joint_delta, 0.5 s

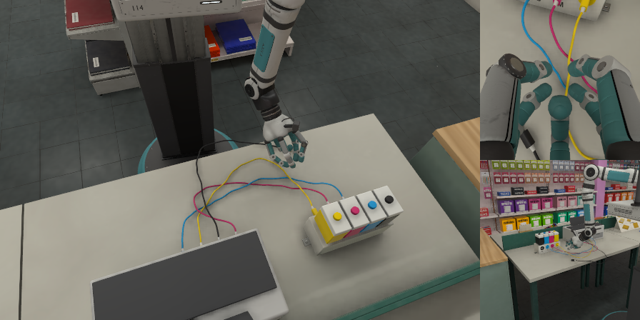R joints -47 72 115 20 -54 147, 459 331 86, 67 32 -67, -24 -76 -60, 30, tips 0 -28 147, 27 -9 147, 11 15 147, 12 -17 93, -18 -6 147. Torso joints 940. Camera 920 45 897, -51 13 -85, 19 98 4

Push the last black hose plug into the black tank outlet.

R484556595340355487499t500500500i500500500m500500500r500500500l500500500
